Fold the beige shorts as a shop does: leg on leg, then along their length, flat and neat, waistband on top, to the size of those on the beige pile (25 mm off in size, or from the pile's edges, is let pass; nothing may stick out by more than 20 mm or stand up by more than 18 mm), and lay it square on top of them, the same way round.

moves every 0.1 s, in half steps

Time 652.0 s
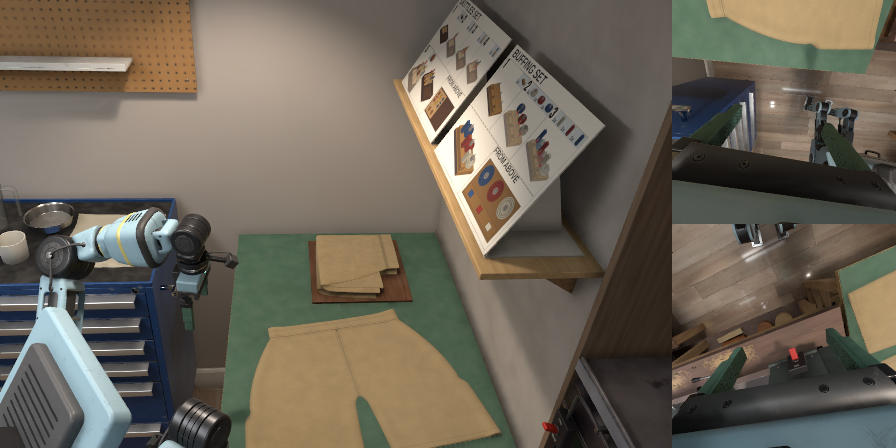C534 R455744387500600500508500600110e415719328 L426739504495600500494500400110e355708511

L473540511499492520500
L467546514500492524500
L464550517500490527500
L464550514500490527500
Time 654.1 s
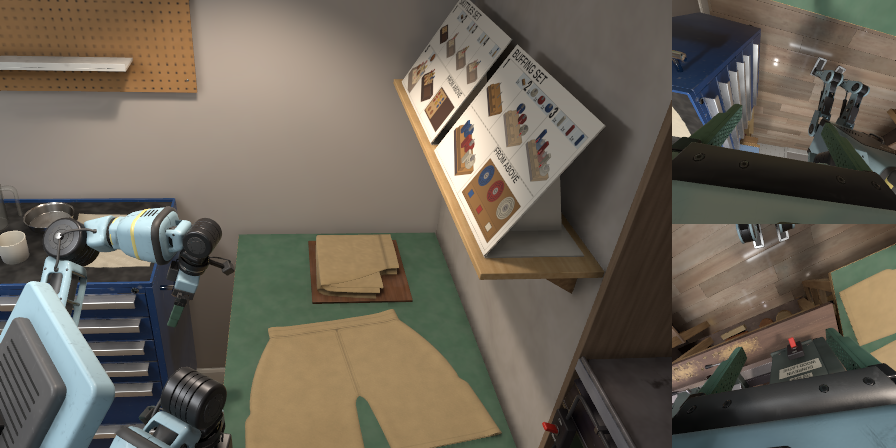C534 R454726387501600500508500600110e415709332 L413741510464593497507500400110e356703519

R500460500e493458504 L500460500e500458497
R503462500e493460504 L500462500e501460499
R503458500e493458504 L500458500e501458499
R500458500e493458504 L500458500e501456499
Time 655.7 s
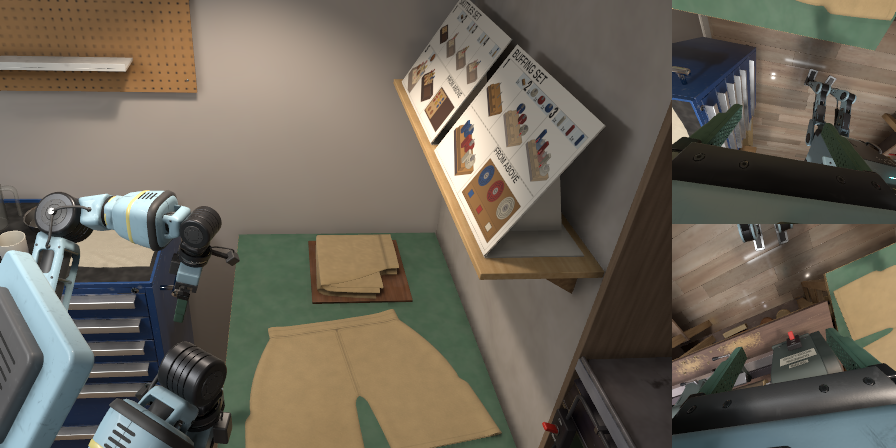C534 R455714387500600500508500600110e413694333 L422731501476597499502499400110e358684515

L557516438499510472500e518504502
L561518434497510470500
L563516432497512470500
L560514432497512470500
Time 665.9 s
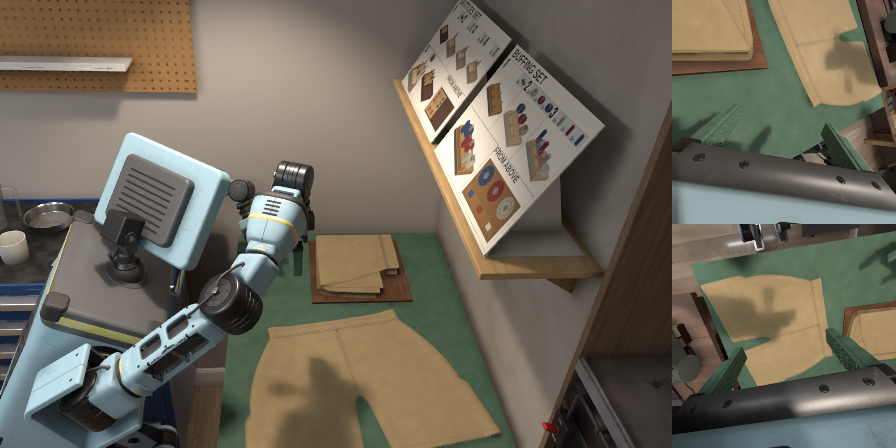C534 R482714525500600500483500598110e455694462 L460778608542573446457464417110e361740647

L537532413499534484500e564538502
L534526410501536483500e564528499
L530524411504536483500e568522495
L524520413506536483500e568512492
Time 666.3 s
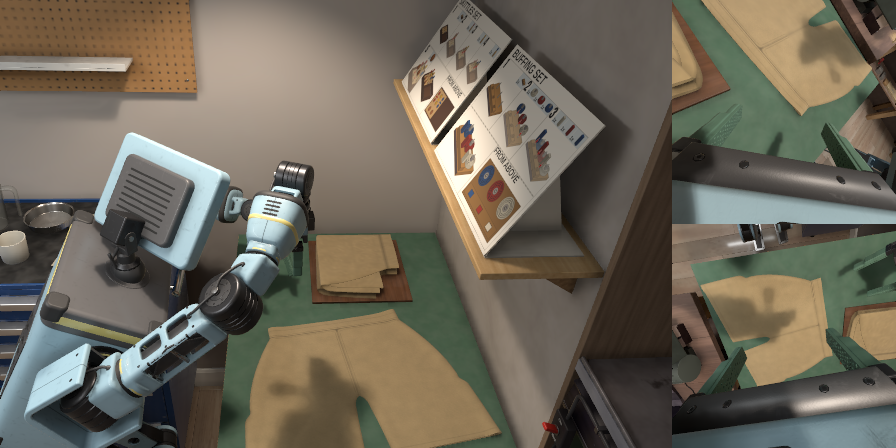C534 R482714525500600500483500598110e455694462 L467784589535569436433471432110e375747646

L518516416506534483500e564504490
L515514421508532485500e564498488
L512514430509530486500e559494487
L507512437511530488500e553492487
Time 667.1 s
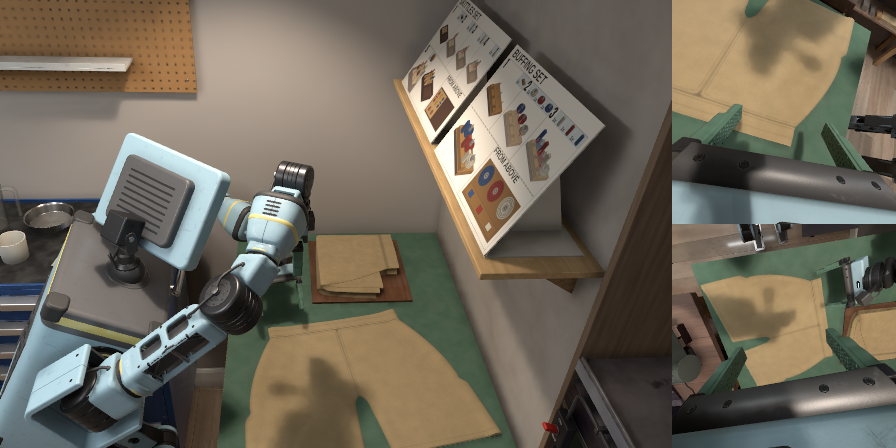C534 R482714525500600500483500598110e455695462 L472790561520572433406494466110e399744641

L500506473507516493500e527486489
L499506482506512495500e517490492
L499506487504508496500e512496495
L500502492e512492495
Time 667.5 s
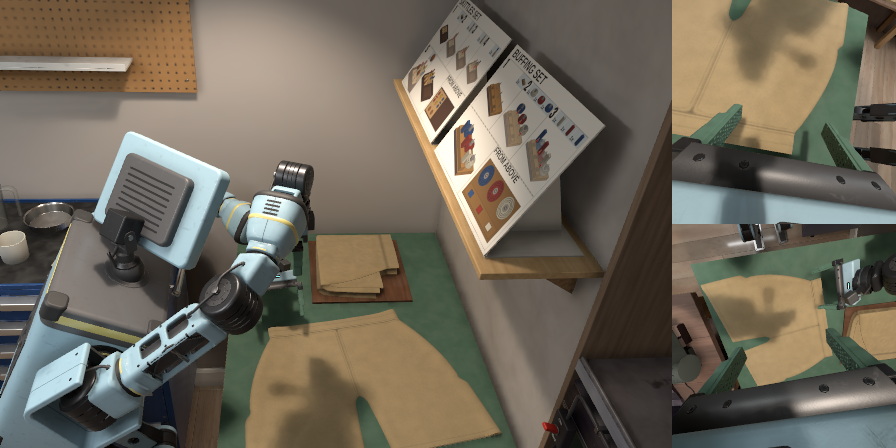C534 R482714525500600500483500598110e455694462 L472791556517574435403500475110e403742639

L499502496501502499500e506496497
hold
hold
hold
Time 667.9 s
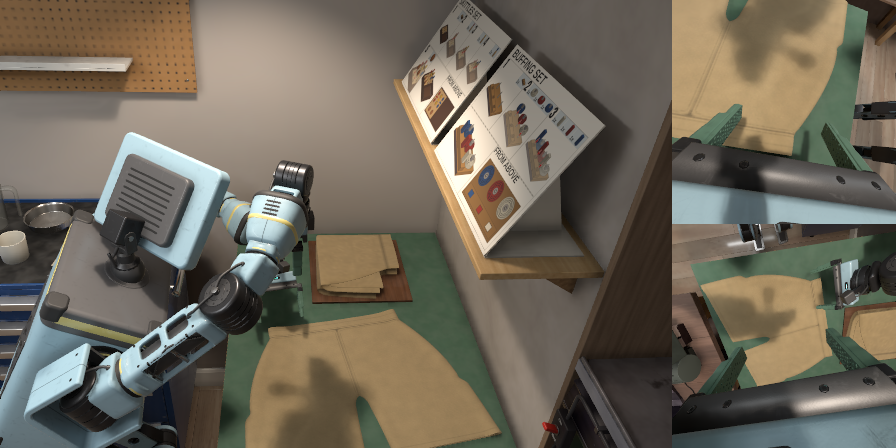C534 R482714525500600500483500598110e455694462 L472792555517574435403500476110e404741639

R500504497500502500494
R502520479501508501500e512500462
R505538461504516504495e522504434
R505548449507520505500e527516416
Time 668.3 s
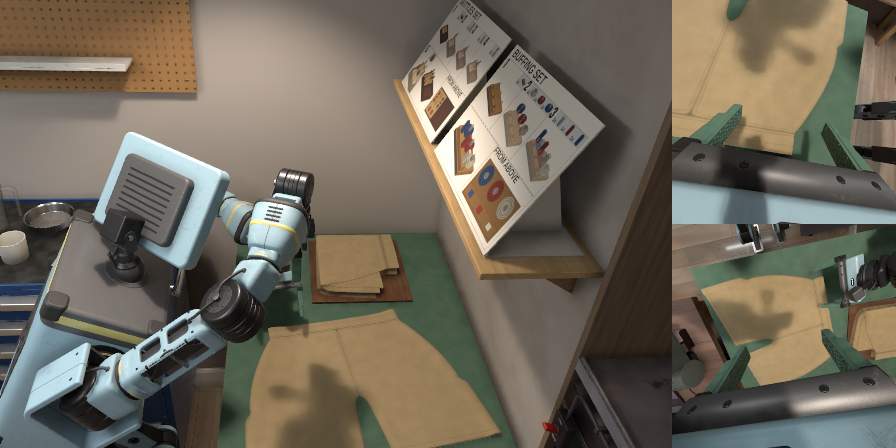C534 R482718521499600501489498599099e458695454 L472792556517574435403500475110e404741639

R503550446507522505494
R500550446505522506500
R500552446505522506494
R501554445505524506500
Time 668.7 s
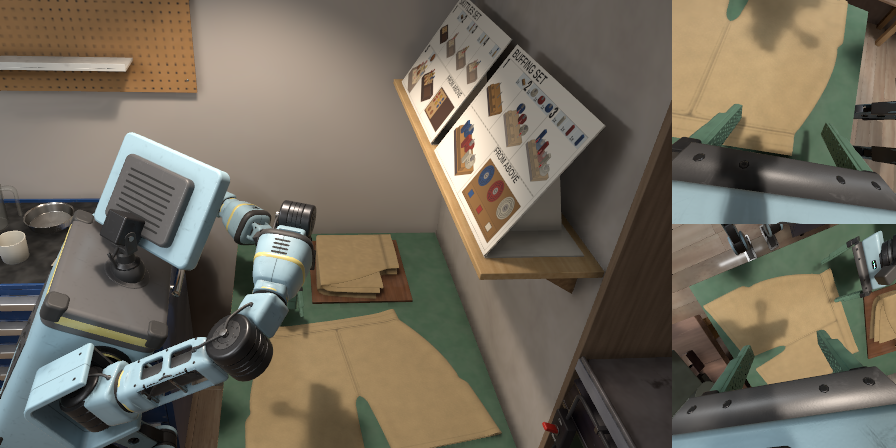C534 R483729510496600507506494600087e463701436 L472792556517574435403500475110e404741639

R500554443507526507495
R498554445508528506500
R496552445508528506494
R496554445507528507500e490526423
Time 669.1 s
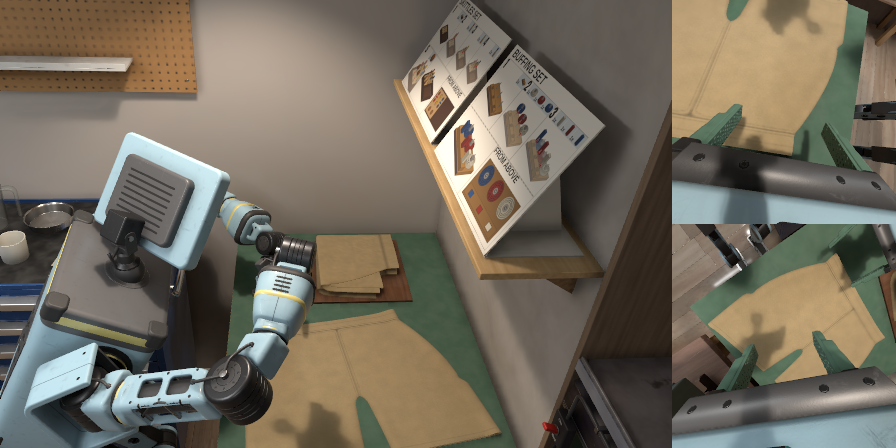C534 R482741497494599513526489596076e464709419 L472792555517574435403500475110e404741639

R494554446507528507494e485528424
R491552446508530506500
R491552446508532506495
R490550447508532506500
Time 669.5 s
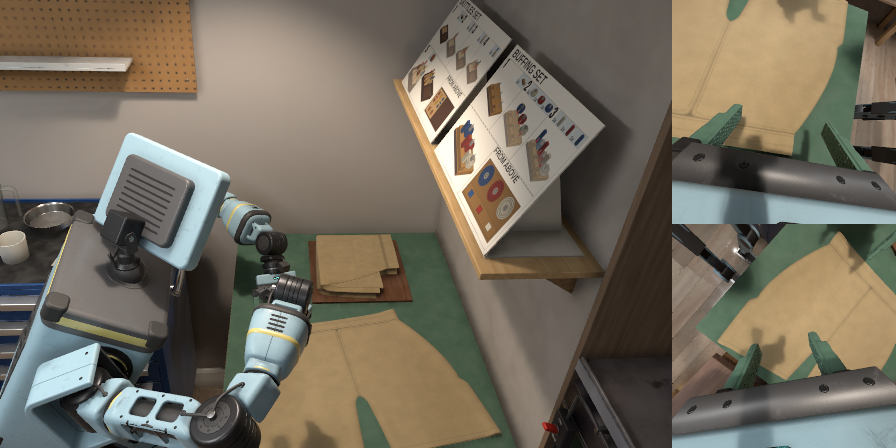C534 R481753485494598521548485586065e460716402 L472792555517574435403500475110e404741639

R490550450507532507494
R490548453507532507500
R488548454510532508494
R487544455510532508500
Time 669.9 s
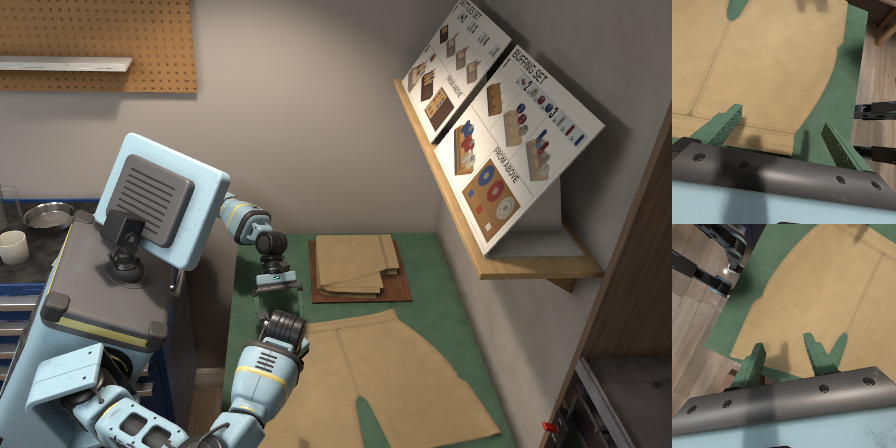C534 R478764475495596529569483571053e453724388 L472792556517574435403500475110e404741639

R487542455508532506495
R486542461508532506500
R486540464510532508494e454522452
R486538467508534509500e455520457
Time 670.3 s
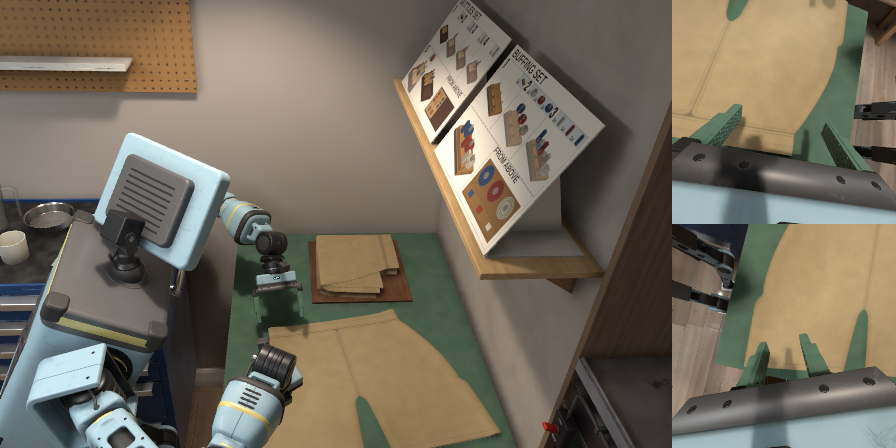C534 R476772467498594535583482553042e443730377 L472792555517574435403500475110e404741639

R487534468507534507500e456516464
R487534471508532506500
R489530473508532506500
R488530475508532506500
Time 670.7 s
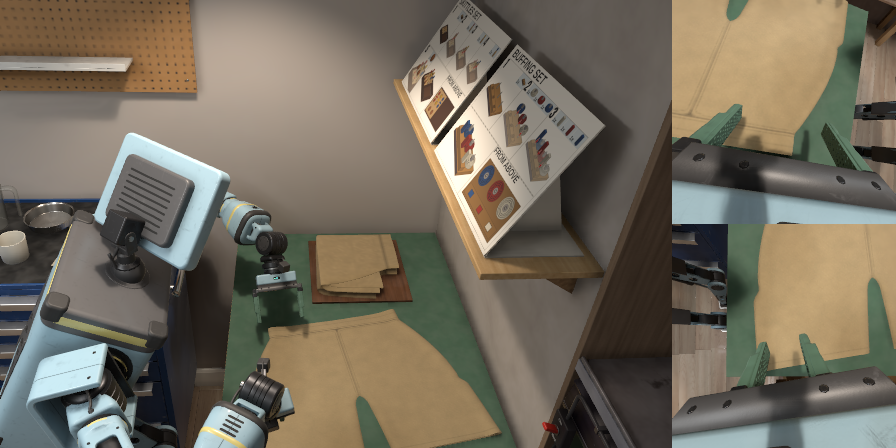C534 R473780459503591542595485527042e433734369 L472792555517574435403500475110e404741639

R488528478508530506500
R490524483508530506500
R491524484507530507500
R492522485507528507500
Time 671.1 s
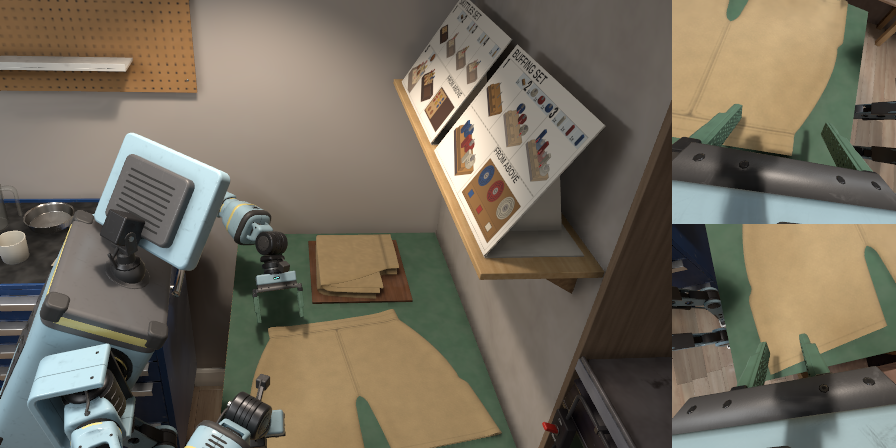C534 R471786455509588546599488503042e425737364 L472792555517574435403500475110e404741639

R494520487508528506500
R495518488507528505500
R495516491507526505500
R497514494507524505500
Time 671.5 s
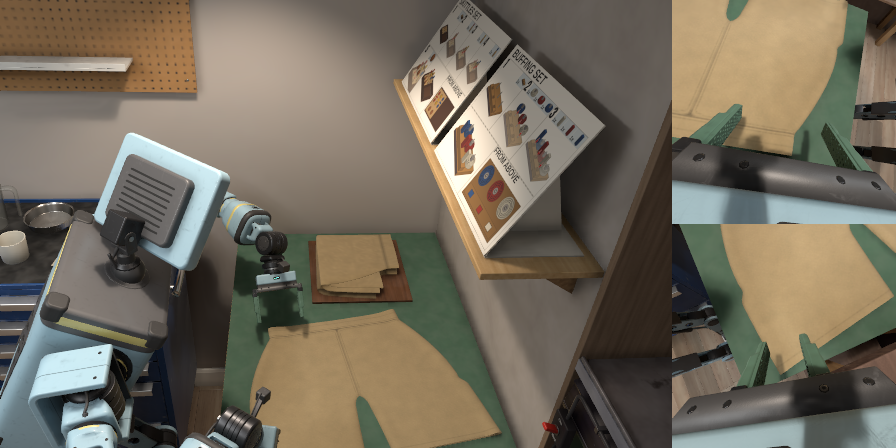C534 R469790453515586548598493482042e419739361 L472792555517574435403500475110e404741639

R497514494505524506500
R497514497505524506500
R499512496507522505500
R500510497506520503500
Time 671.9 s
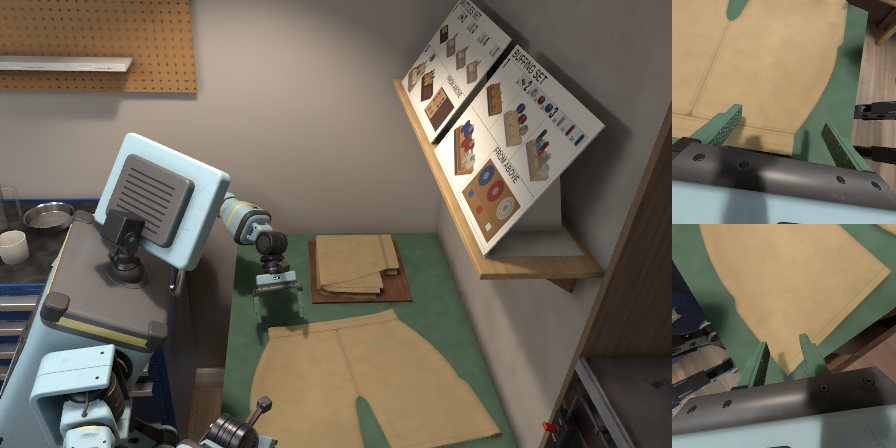C534 R469793452521585549593498464042e415740360 L472792555517574435403500475110e404741639

R500510500504518504500
R500506500503512503500
hold
hold
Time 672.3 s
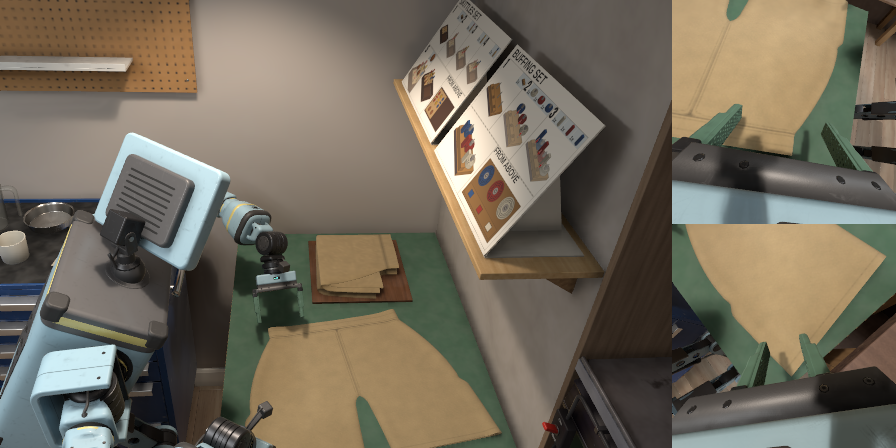C534 R469794452524584549590500456042e414741360 L472792555517574435403500475110e404741639

hold
R500504500 L500504500500500500480
R500510500 L500510500500500500460
R500516500 L500520500
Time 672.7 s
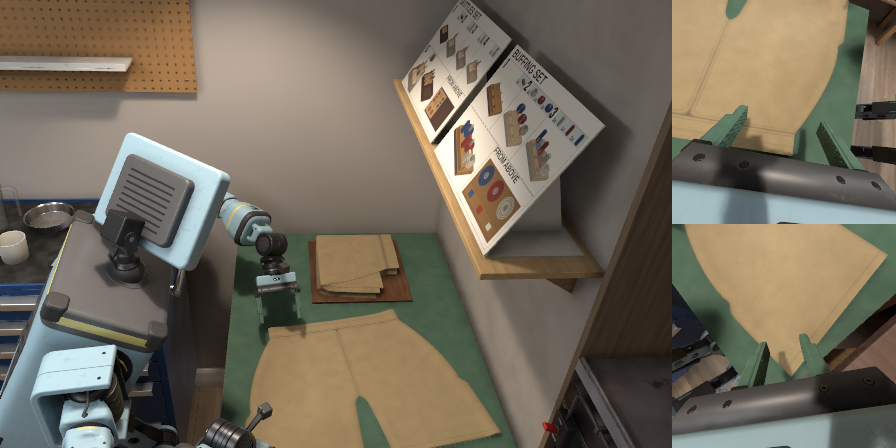C534 R469796452524584549590500456042e414741360 L472793555517574435403500475089e404742639

R500522500 L501526501500500500460
R500526500 L500532503499500501473
R499530499 L499536501500500500477
R499532499 L499538501500500500500
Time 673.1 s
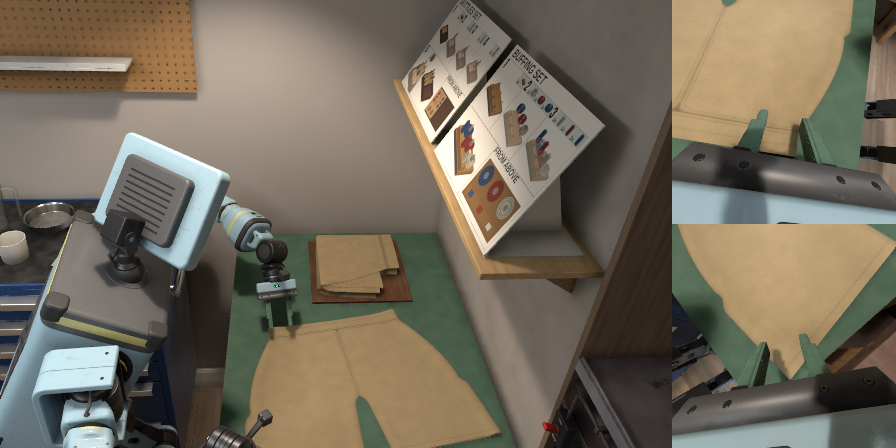C534 R469802451524584549590500456042e415742360 L472800556517574435403500476044e404745638

R497532500 L500536500
R497528500 L500534500
R499524499 L500528500e501506499
R500516500 L499520501e501502499
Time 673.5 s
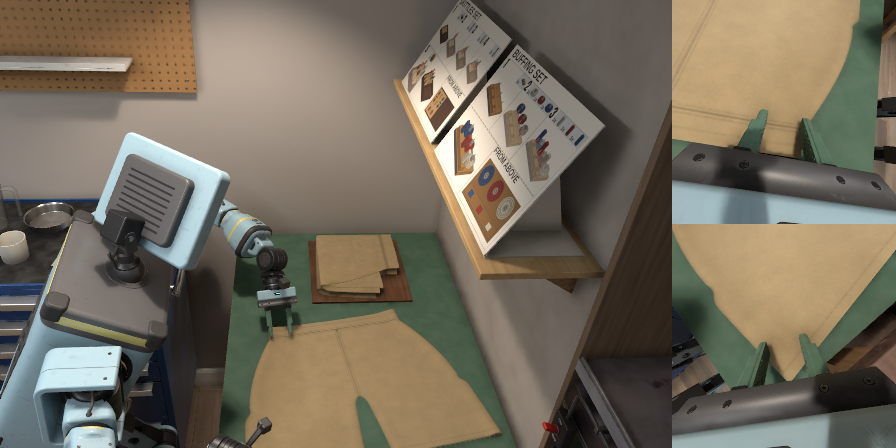C534 R468808451524584549590500456042e416743361 L472807556516574435403500475044e405748638

R500512500 L500512500e500502500
L500508500e500504500
Le500502500
hold
hold
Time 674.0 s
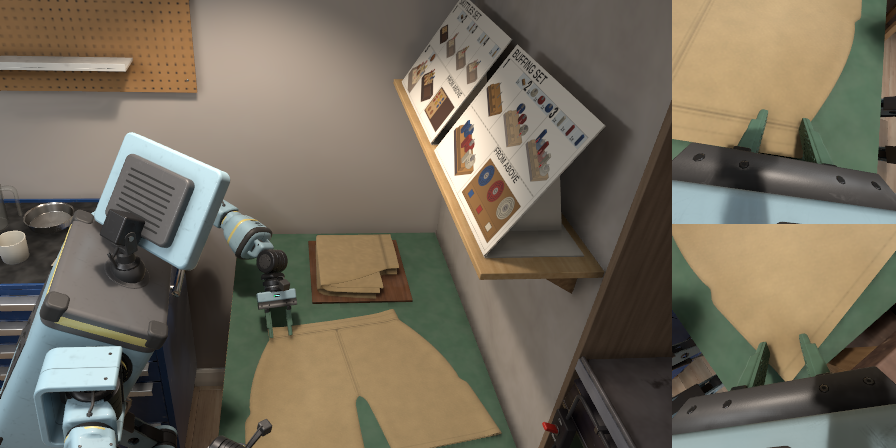C534 R468809451524584549590500456042e416743361 L472808556517574435403500475044e405748638

R500504500 L500504500
R500508500 L500506500
L500506500
hold
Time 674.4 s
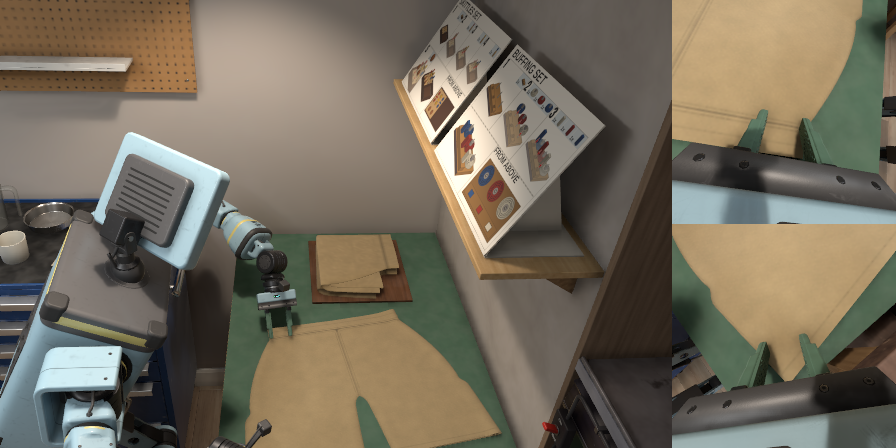C534 R468809451524584549590500456042e416743361 L472809556517574435403500475044e405749638

hold
hold
R500506500499500501497 L500504500500500500494
L503504500
R500506500500500500493 L504504502500500500492
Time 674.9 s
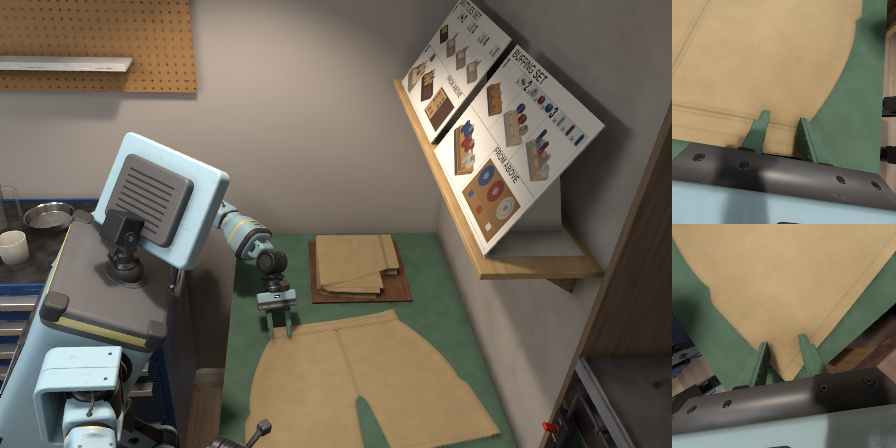C534 R469809451524584549590499456035e416743361 L472809556517574435403500476035e405749637

L506504500
R499506499500500503496 L507504502501500501496
L507504502
R500506500499500501496 L507504502501500499496
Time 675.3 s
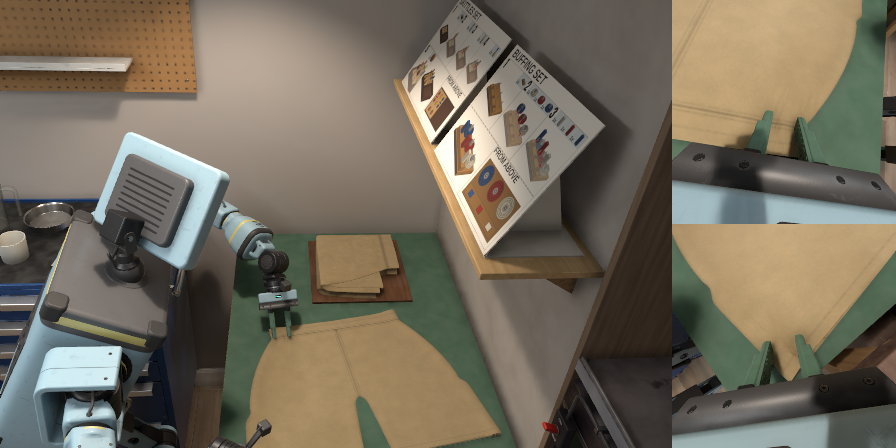C534 R469809451524584549590500456028e416743361 L472809556516574435403499476028e405749637

L508504503
R500506500499500501495 L508504503501500499495
L508504503
R500506500500500503495 L507504502500500500496
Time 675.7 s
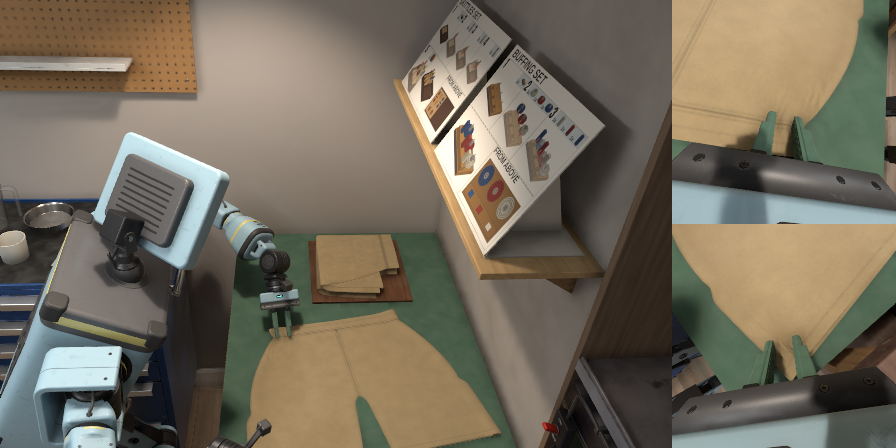C534 R468809451524584549590500456019e416743361 L474809556516574435403500476019e406749637

L507504502
R500506500500500500496 L507504502501500499496
L507504502
R499506499499500501496 L507504502500498500496
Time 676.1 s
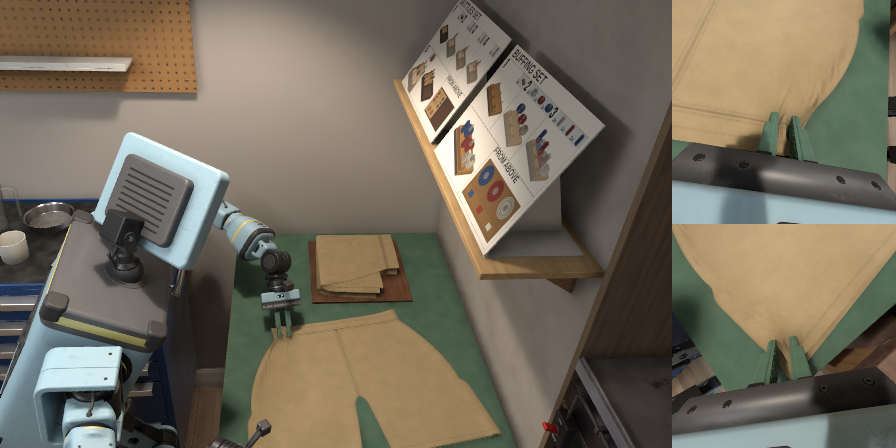C534 R469809451524583549590499456013e416743361 L475809557516574435403500476012e406749637

L508504503
R500506500499500501494 L506504503503500500494
R500506500499500501494 L507504502503500500494
L507504502
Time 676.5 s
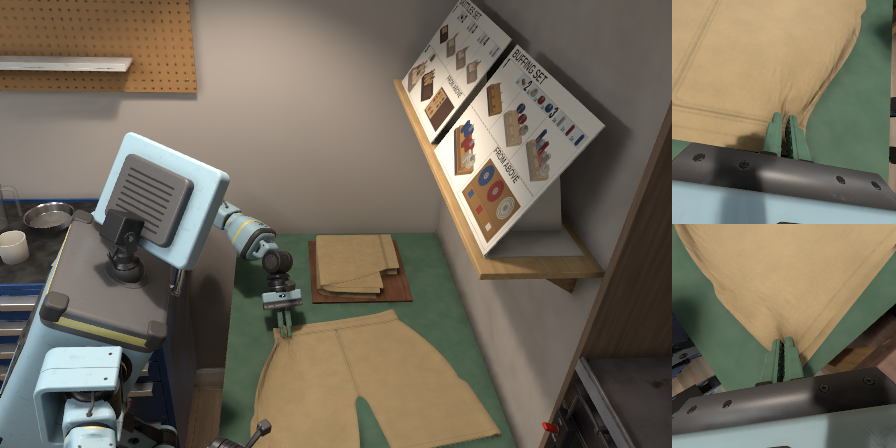C534 R469809451524584549590499456004e416743361 L476809557516574435403500476008e407749636

L506504503
hold
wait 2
R501496499500504503500 L504498502501496501500
R503486500500508506500 L504494502500494506500
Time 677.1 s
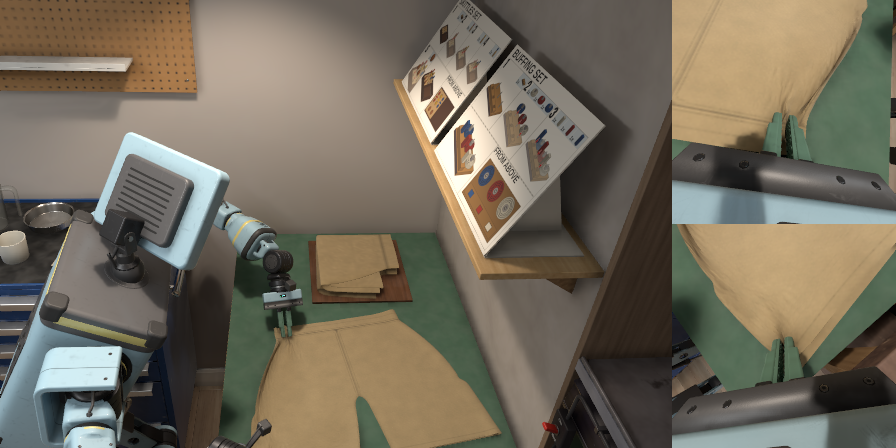C534 R469809451524584549590500455004e416743361 L476809557516574435403499475008e407749636

R507478502500508506500 L504490502498492507500
R508474503501510504495 L504486502498492507500
R510472502501512504500 L504484502498490507500e501484501
R511470501501512507500 L504484502500488508500
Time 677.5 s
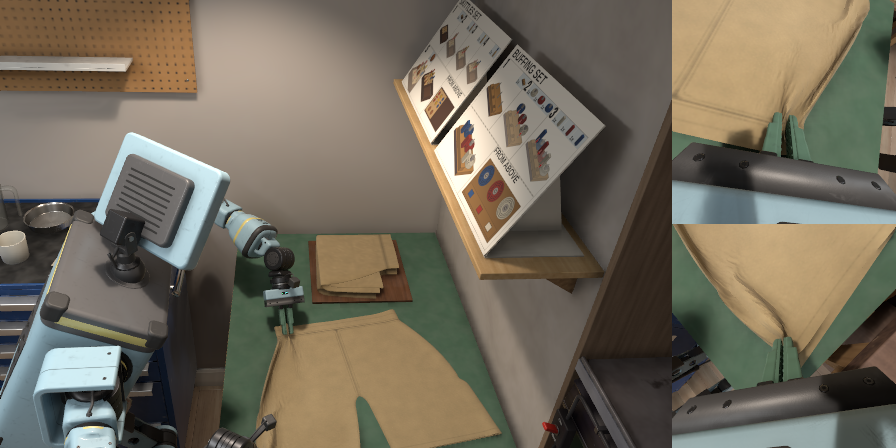C534 R470803452525584547586504449002e417742361 L477807557516574435405493468008e408747636

R514466501501514507500 L504482502498488510500
R515464502501516507500 L506482500497488511500
R518460505501516507500 L506480500497486511500
R521458505502518509500e520486507 L506480500496486514500
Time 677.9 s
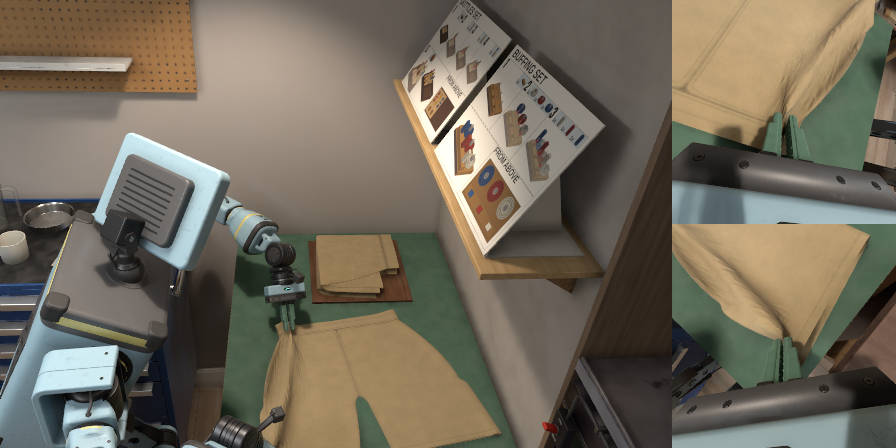C534 R474795452525585546579509439002e419741362 L478802557517574435410485460008e408745636

R522456504502520509500e519484509 L507480502496484514500
R525454504502522511500e522482507 L507480502496482514500
R529452506502524511500 L507478502496482517500
R535448509502526511500 L510478502496480517500
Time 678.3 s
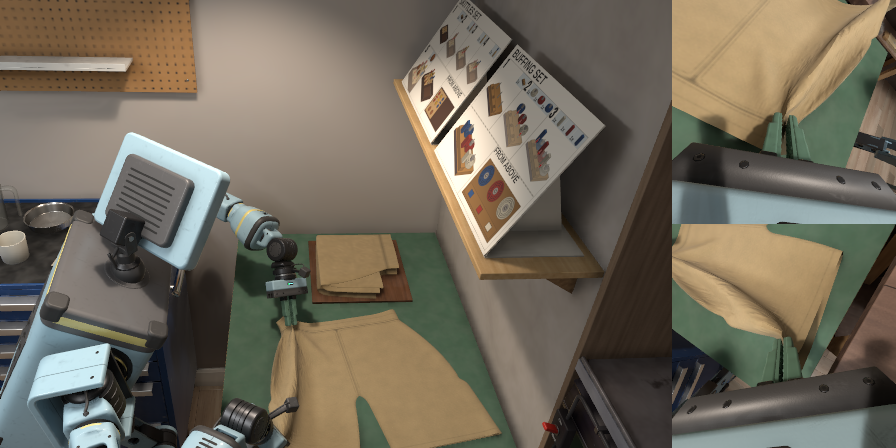C534 R479785453526586543567516428002e424737364 L479798557516574435418473449008e409743636

R541446509504528513500 L513478502495480518500
R543444509505530512500 L514478504495478518500
R545446511505528512500 L514478504495478518500
R545450511505526512500 L511482503496480520500
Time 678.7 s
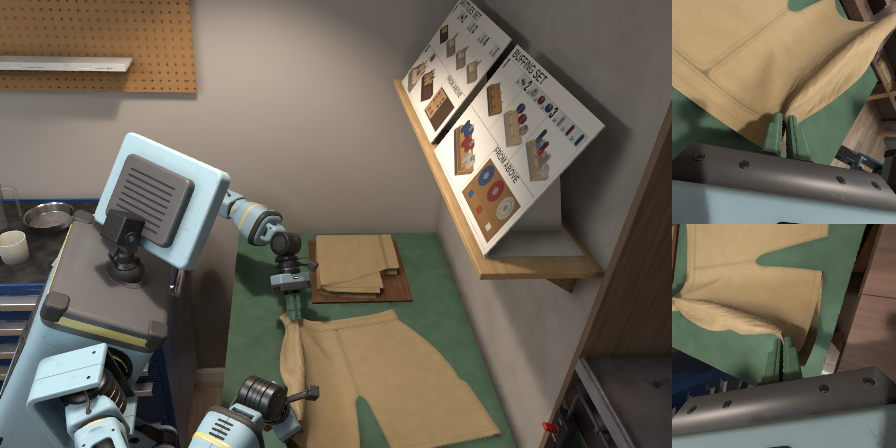C534 R488773456527587541548524416002e432733368 L482793558517574435432461438008e410740635

R550452511507526510500 L513482502496478520500
R553452511507526510500 L513484502495478518500
R555454513507526510500 L513486505495478518500e509486495
R556456514507526510500e535472533 L513488505495478518500e509484495
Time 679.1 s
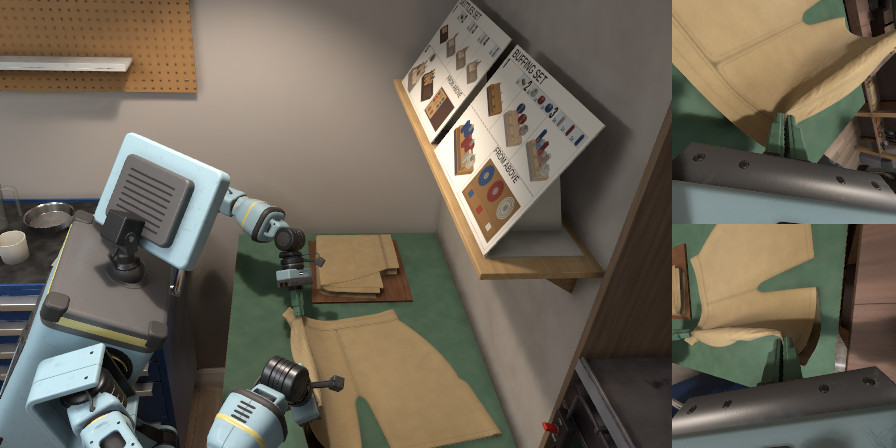C534 R499763458527588540529532410002e440729374 L485789559516574435450450430003e412738634

R557460513507524510500 L513488505496480517500
R557464513507524510500 L513488505496480517500
R556478511507524510500 L513492505496480517500
R553484511508524509500 L513494502496482517500
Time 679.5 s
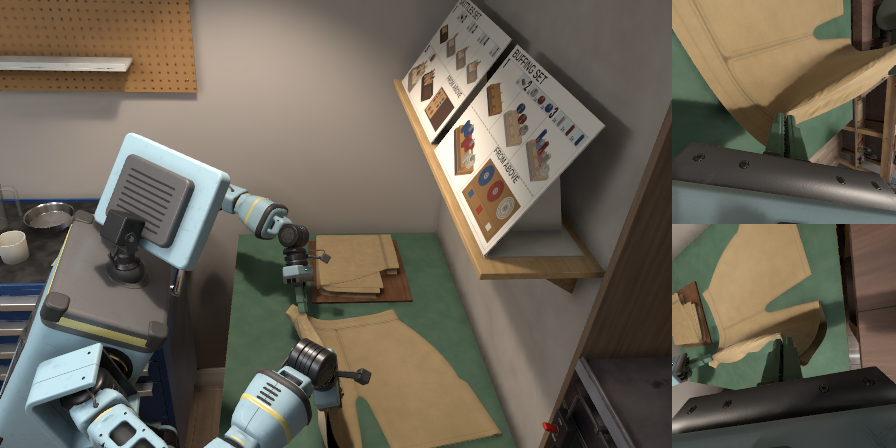C534 R512755461527588540509539408002e448724382 L488787559517574435468442425003e413736633

R549488509508522509500 L511494503496484514500
R548490511507520507500 L511494503498486513500
R545492511507518507500 L511496503498486513500
R543494509507518507500 L511496503497486511500
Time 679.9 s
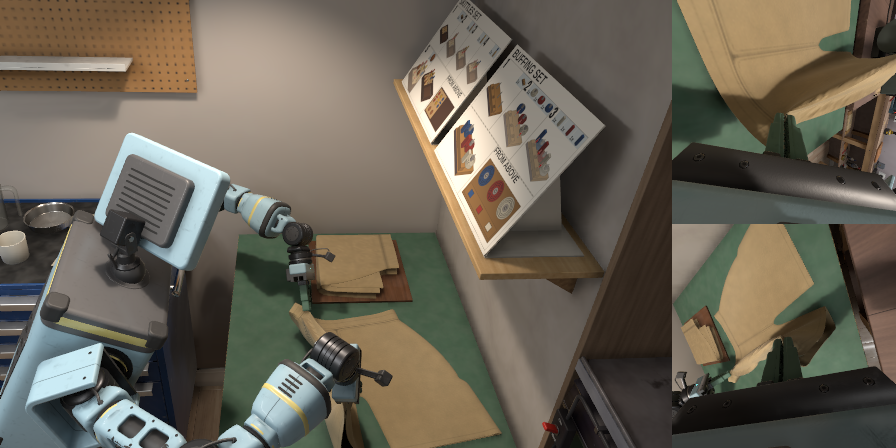C534 R522753464527587541493544411002e453723389 L490786560516574435483437424003e415735632

R541496506507518505500 L510496505497488511500
R536496507507516505500e516494523 L510498505498488510500
R534496507505512506500e514490525 L508498503500490508500
R534496507505512506500 L508498503498490507500
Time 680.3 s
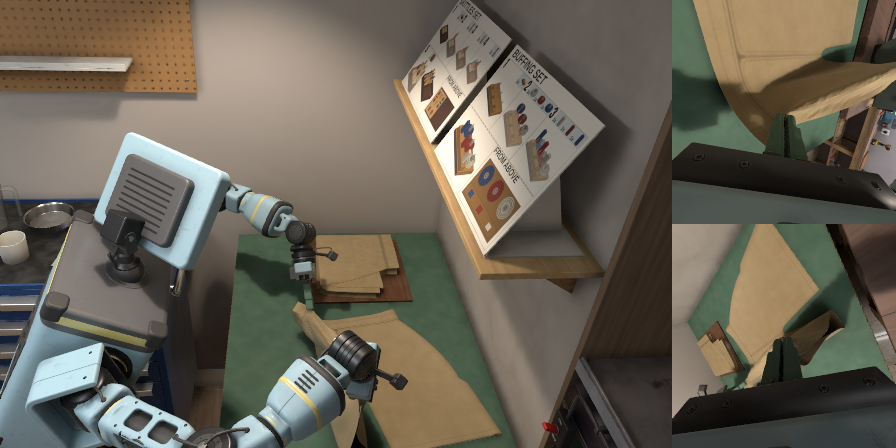C534 R530752466527586543480548415002e457722394 L493785560516574435494435424003e416734631

R529498506506512503500 L508500503498492507500
R524500505506510503500 L507502502498494507500
R514500501 L503500500
L500500503501498501500
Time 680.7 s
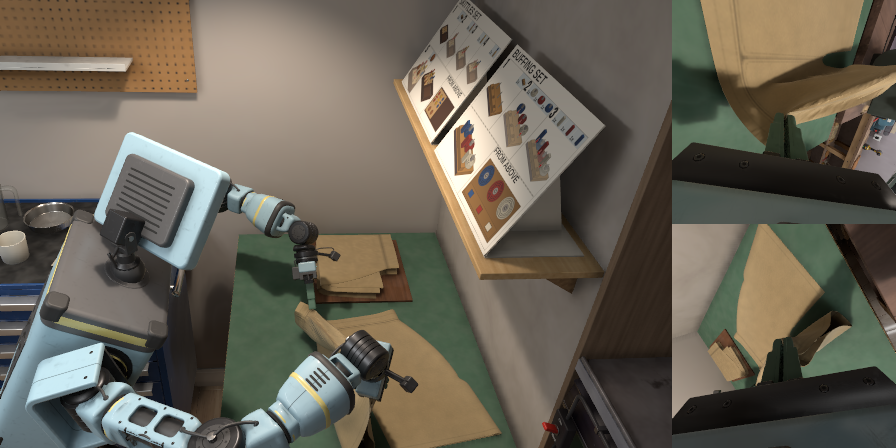C534 R535752467527586544473551418002e459722398 L494785561516574435501434425004e417734630

hold
L499500501
L500500500500500500500
hold
